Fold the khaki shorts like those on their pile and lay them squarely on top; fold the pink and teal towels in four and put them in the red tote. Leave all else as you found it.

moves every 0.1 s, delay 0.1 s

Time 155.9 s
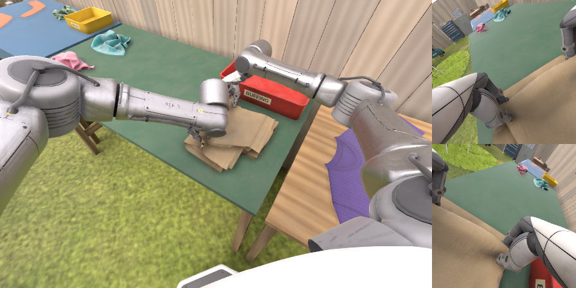C552 R518639414506599487417512554003t516536635i523557635m505554637r489551631e593582341 L491639373515599500583488446005t515467636i526447635m510444638r489447632e434552316 E480552

R499502498506500509500t504535485 L498502498506500509500t505460483
R499501498505500508500t504535484 L498502498505500508500t505460483
R499501498504500507500t504535484 L499502498504500507500t505460483
R498501499503500505500t504535484 L499501499503500505500t505460483
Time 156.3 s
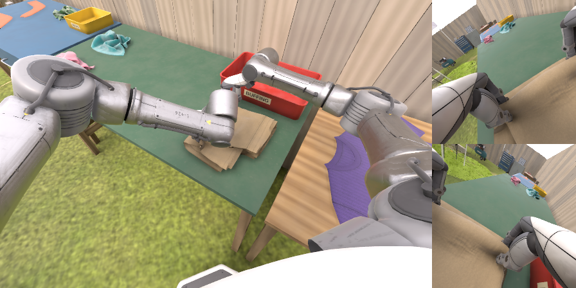C552 R517640415495600494416499555003t516536635i523557635m505555637r489551631e597585337 L490640373503600507584501445005t516467636i526447635m510444638r489447632e439553317 E480552

R499501499502500503500t504535484 L499501499502500503500t505460483
Rt504535485 Lt505460483
Rt504535485 Lt505460483
Rt504535484 Lt505460483
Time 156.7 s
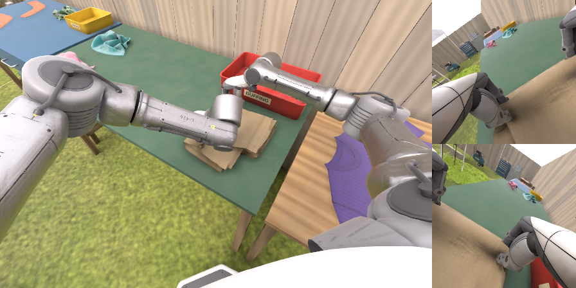C552 R517641415492600496416496555003t516537635i523557636m505555637r489551631e598586336 L490640373501600509584504445005t516467636i526447635m510444638r489447632e440553317 E480552

Rt504535484 L499500498t505460483
Rt504535484 Lt505460483
R499499499501500501500t503530488i499485493m501490494r500499499 Lt504465486i495515493m496511493r500498500
R498499499t500508497i502504500m502509500r499516502 L497501499501500501500t500487496i499494500m497492499r499487502
R498499500501500501500t496481500i502527501m502531500r499537502 Lt497514499i502468502m500469500r500468502
R497499500501500501500t495468500i501538500m500541500r500538500 L497500499501500501500t495528499i504461500m500465499r500460499
R497498500501500501500t494464499i500535498m499533497r500525498 L498499500501500501500t495534498i502467497m498468497
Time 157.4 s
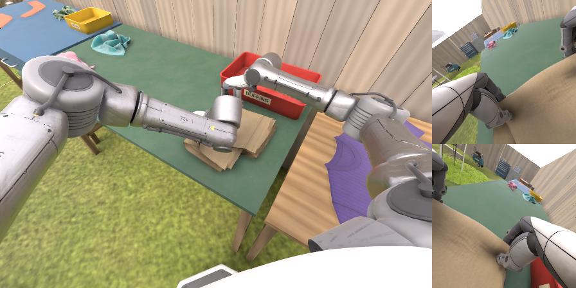C552 R517641415491600497416494554042t514523635i525581637m507582638r488584634e598587336 L490641373499599510584506445042t514477635i525419638m508419638r489418634e440553317 E480552

R498498499501500501500t497480498i500518498m499515497r501510498 L498498500t497520499i500483497m498485498
R498498499501500501500t499495499i500504499m500503498r500506499 L498498500501500501500t499506499i500495499m499494499r500495499
R498499500501500501500m500499500 L497499500501500502500t500499500
R498499500501500501500
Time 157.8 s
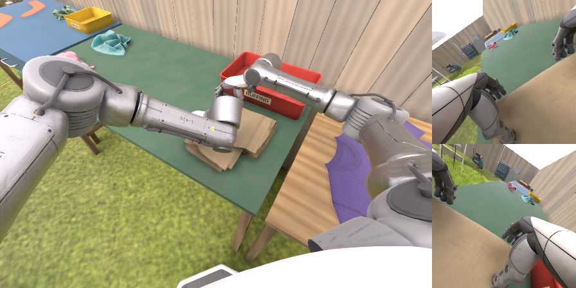C552 R516640416489599498416492554077t511504634i525598635m506597635r489596632e598587336 L489641374497599511583508445076t511495634i525403635m507404635r489403632e441553317 E480552

R498499500i500499500 L498499500i500501500
R498498499501500501500t500501500 L497499500501500501500
R497498499501500502500 L497499500e503499500
R498499500 L497499499501500501500e505500501
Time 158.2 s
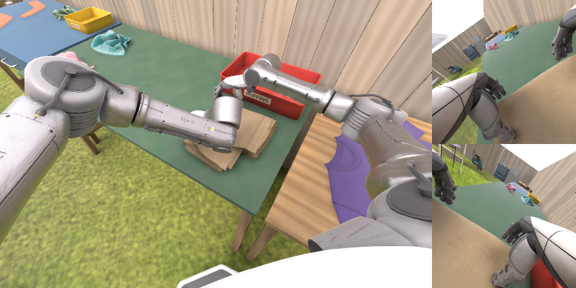C552 R515640416488599499417490554075t511505634i525597635m506596635r489597632e598588335 L488641375496599512583510445075t511495634i525404635m507403635r489403632e441553317 E480552

R498499500 L498498499501500501500e503499500
R498499500501500501500 L498499500501500501500
R497498499 L497499500
R497499499501500501500 L497499500501500501500
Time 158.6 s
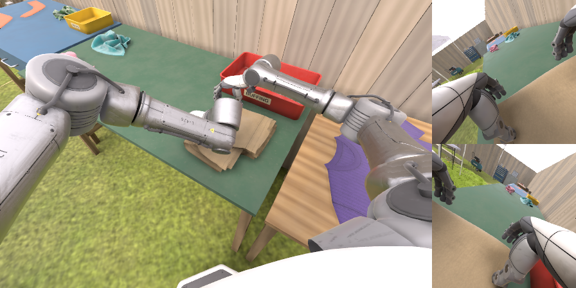C552 R514641417486599500417488554075t511505634i525597635m506596635r489597632e597588335 L487641375495599513583512446075t511495634i525404635m507403635r489403632e442552317 E480552

R497498500501500501500 L497499500501500502500
R498499500501500501500
R498498500501500502500 L498499499
L497498500501500501500
